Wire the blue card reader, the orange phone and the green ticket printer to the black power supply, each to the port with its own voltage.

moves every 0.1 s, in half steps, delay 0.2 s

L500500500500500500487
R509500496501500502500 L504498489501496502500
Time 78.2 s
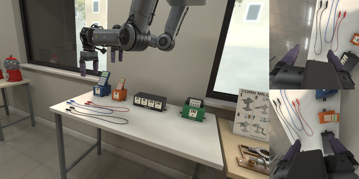C517 R470533530500600500541500591094e548493490 L439545463500600500541500591094e499492396

R523498490503500508500 L513498470501490502464
R543498480506500511500 L525498443501484504500
R557498477507500512500 L533494425502476506460
R568498471505500514500 L538492411502472506461
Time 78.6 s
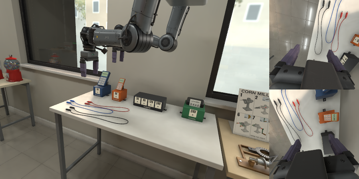C517 R475532528495600502542500591094e555494487 L441545457498600501535500594078e504494390

R573496467505500514500 L539492405502470506465
R577496466507500512500 L541492401499468506500
R580496467506500511500 L542492403499468506493
R579496465 L542492403500468503500
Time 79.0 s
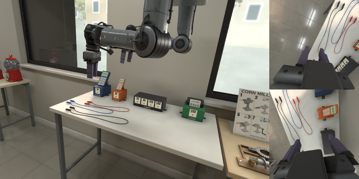C517 R491531521485599507542500591094e576493477 L450543436493600501512500599029e517495371

R577496466501500504500 L541492401500468500500
R574496469 L539492405500470500500
R570496470 L541494411500472500500
R555496476 L531494429498476501500
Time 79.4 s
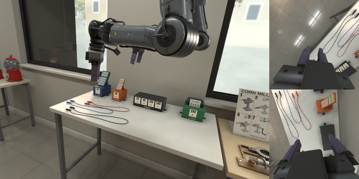C517 R508530514481598509541500591094e596486467 L459541415492600500488499599028e531490355

R540498483e537474482 L521496449497484500500
R521500491 L509498473499492498500
R510500497 L503500490500496500500
hold
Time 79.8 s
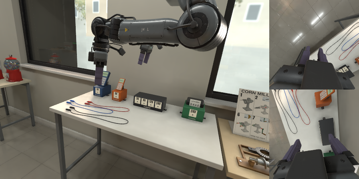C517 R518530510481598509542500591094e606480463 L465540403492600498475500597028e541485349

hold
hold
L501500502 B500500498
B499500493
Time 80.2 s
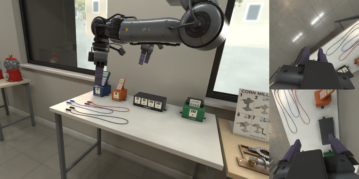C517 R518530510481598509542500591094e606480463 L465540403492600498475500597028e541485349

L500500500 B498501487
B497501480
B497501473
B496502466
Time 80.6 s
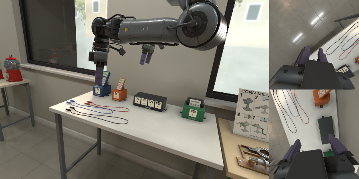C517 R521530511481598509545500589094e607480460 L464540405492600498478500598028e538485349

B495502460
B494502454
B493503449
B493503444
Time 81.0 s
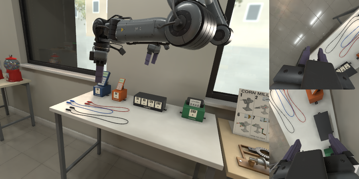C517 R533530512483598511555500583094e612480451 L464540414491600499490500600028e530485349

B492503439
R499500502 B492504434
B491504431
B491504428
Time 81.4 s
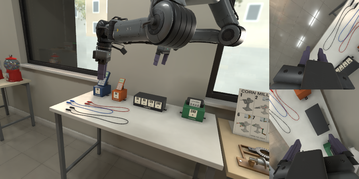C517 R551530511485598514570500571094e617480436 L464540428491600501509500600028e517485351

B490504424
B490505422
B490505420
B490505419
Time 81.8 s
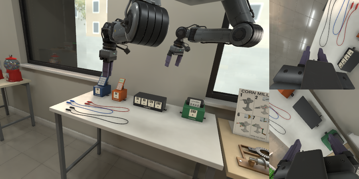C517 R572530504489598518585500553094e620480417 L469540444492600503532500595028e503485357

B490504417
B489504417
B489505418
B490505418
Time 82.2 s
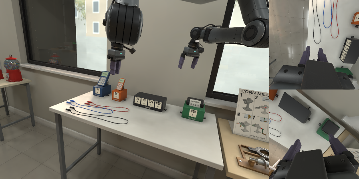C517 R593530493493598520595500530094e617480396 L478540460493600505555500584028e489485367

B490505420
B490504422
B490504424
B491504428
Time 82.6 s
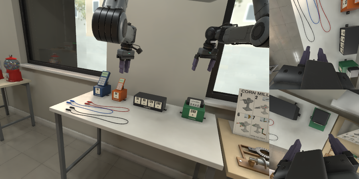C517 R610530476499598521600500506094e609480376 L491540473494600506574500567028e478485381

B492504431
B492504435
B492503439
B493503444
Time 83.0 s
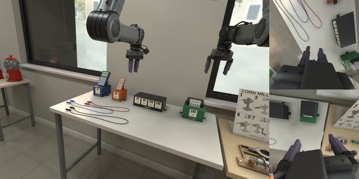C517 R621530459503598521599500484094e599480361 L504540481495600507587500550028e472485394

B494503450
B494503455
B495502461
B496501467
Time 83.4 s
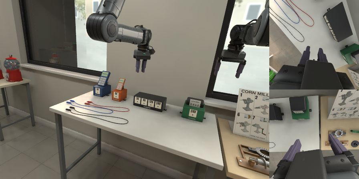C517 R627530444506598520595500468094e589480352 L514540486497600508594500535028e469485404

B496501473
B497501480
B498501487
B499500493
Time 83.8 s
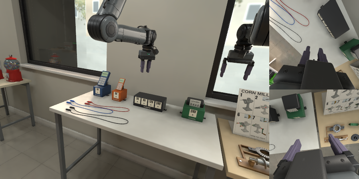C517 R629530436508598519592500460094e584480347 L520540487497600508596500527028e468485410

hold
hold
hold
hold
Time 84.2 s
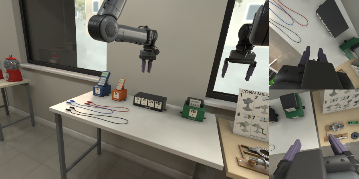C517 R629530435508598519591500459094e583480347 L521540487498600508597500526028e468485411

hold
R500502500 L500502500
R500510500e500510500 L500510500e500510500
R500520500e498520501 L500520500e500520500
R500528500e497530502 L500528500e498530501
R500536500e500536500 L500536500e500536500
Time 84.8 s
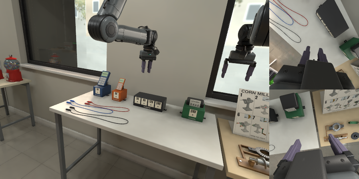C517 R629532435508598519591500459094e583482347 L521542487498600508597500526028e468487411

R500544500e506540495 L500544500e502540499
R500550500e516540491 L500550500e503540498
R500546500e511540494 L500546500e502540499
R500540500e500540500 L500538500e500540500
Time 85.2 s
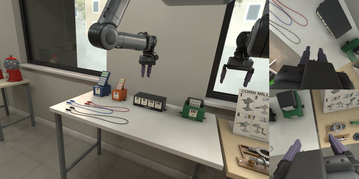C517 R629541435508598519591500459094e585491345 L521551487498600508597500526028e469496410

R500538500e496540501 L500538500e498540501
R500540500e498540501 L500540500e498540501
R499542498e502540499 L500542500e500540500
R500538500e498540501 L500538500e500540500
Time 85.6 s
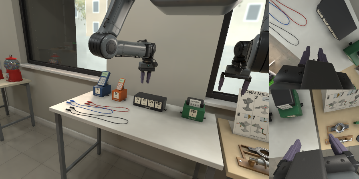C517 R629550435508598519591500459094e585500345 L521560487498600508597500526028e468505410

R500540500e498540501 L500540500e500540500
R500538500e498540501 L500538500e500540500
R500540500e502540499 L500540500e500540500
R500540500e500540500 L500538500e500540500
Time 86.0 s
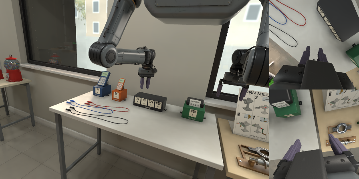C517 R629559435508598519591500459094e585508345 L521569487498600508597500526028e469514410

R500540500e500540500 L500540500e500540500
R500538500e496540501 L500538500e500540500
R500540500e498540501 L500540500e500540500
R500540500e500540500 L500540500e500540500
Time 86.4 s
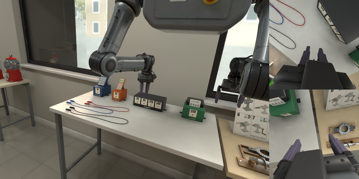C517 R629568435508598519591500459094e585517345 L521578487498600508597500526028e469523410

R500538500e500540500 L500540500e500540500
R500540500e500540500 L500540500e500540500
R500542500e502540499 L500540500e500540500
R500540500e498540501 L500538500e500540500
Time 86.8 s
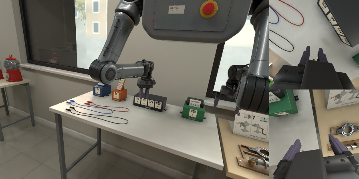C517 R629577435508598519591500459094e585526345 L521587487498600508597500526028e469532410

R500538500e498540501 L500540500e500540500
R500540500e500540500 L500540500e500540500
R500536500e494540502 L500536500e498540501
R500528500e482540509 L500526500e497540502
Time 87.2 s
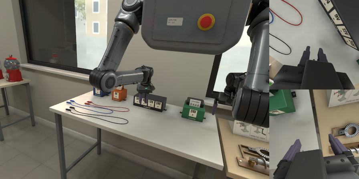C517 R629586435508598519591500459094e585535345 L521596487498600508597500526028e469540410

R500516500e486526508 L500516500e497528502
R498506501e497510502 L498508501
R500502500
hold
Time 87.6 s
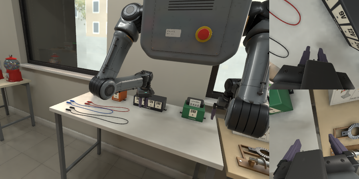C517 R629591435508598519591500459094e583541347 L521601487498600508597500526028e468546411

hold
hold
E505508
E524505
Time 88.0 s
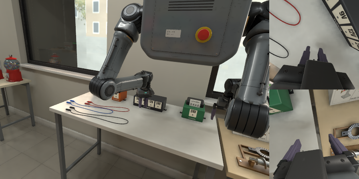C517 R629591435508598519591500459094e583541347 L521601487498600508597500526028e468546411

E555499
E589492
E616484
E631478
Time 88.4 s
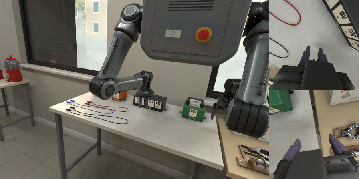C517 R629591435508598519591500459094e583541347 L521601487498600508597500526028e468546411

E630477
E615479
E587485
E551491
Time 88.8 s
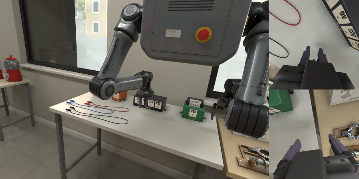C517 R629591435508598519591500459094e583541347 L521601487498600508597500526028e468546411

hold
hold
hold
hold
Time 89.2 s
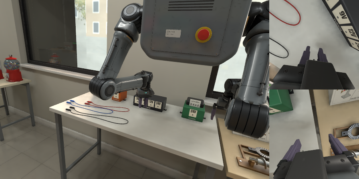C517 R629591435508598519591500459094e583541347 L521601487498600508597500526028e468546411

hold
hold
L484502512500494500500
L461502526500486500500
L439504538500478500500
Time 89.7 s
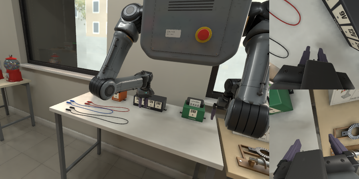C517 R629591435508598519591500459094e583541347 L520601488498600508596500528028e469546410

L421504549500474500500
L411504553500470500500
L403506553500468500500
L400506550501468502500
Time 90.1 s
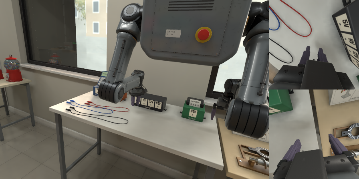C517 R629591435508598519591500459094e583541347 L504602498497600507589500546028e483549407

L399504545501468502500
L396504542499466502500
L396506540500466500500
L394504535502468501500
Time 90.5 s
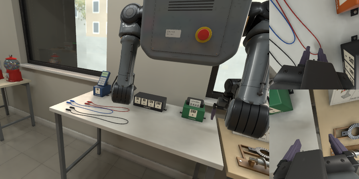C517 R629591435508598519591500459094e583541347 L481604508495600506575500566028e492553415

L395504531501468502500
L391504528499468502500
L390504526499468502500
L391504522499468502500
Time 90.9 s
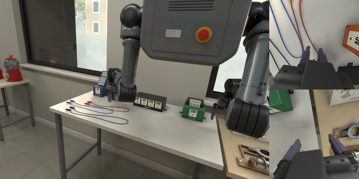C517 R629591435508598519591500459094e583541347 L458605514494600505556500583028e493555428

L392504520501468502500
L396504519501470502500
L405504518500472500500
L425502515500478500500
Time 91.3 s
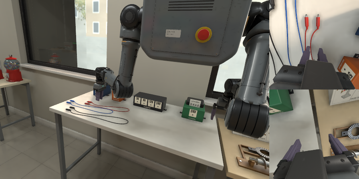C517 R629591435508598519591500459094e583541347 L434606519492600503535500594028e487555442

L449500510499484502500
L471502506499490502500
L483502501
hold
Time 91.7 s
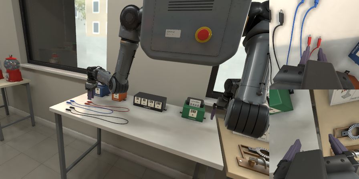C517 R629591435508598519591500459094e583541347 L422607521492600501522500598028e481553450

L498500501
hold
hold
L500510515
L498522529
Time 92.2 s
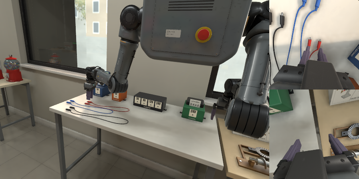C517 R629591435508598519591500459094e583541347 L421607521492600502522500598028e481553451

L496528526502500501500
L498532514
L501532502
L502524501
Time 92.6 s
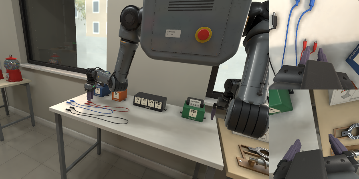C517 R629591435508598519591500459094e583541347 L420612526492600502522500598028e481552456

L500512500
L500504500
hold
L500500500500500500472
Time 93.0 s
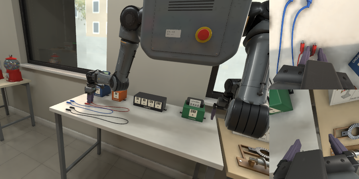C517 R629591435508598519591500459094e583541347 L420616526491600502522500598028e482552457

hold
hold
L500500500
hold
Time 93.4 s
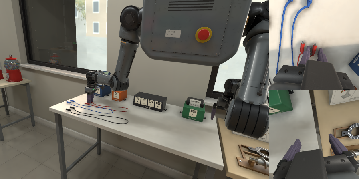C517 R629591435508598519591500459094e583541347 L420616526491600502522500598014e482552457

hold
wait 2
L502486501500510500500
L504474501500522500500
L510470501500530500500
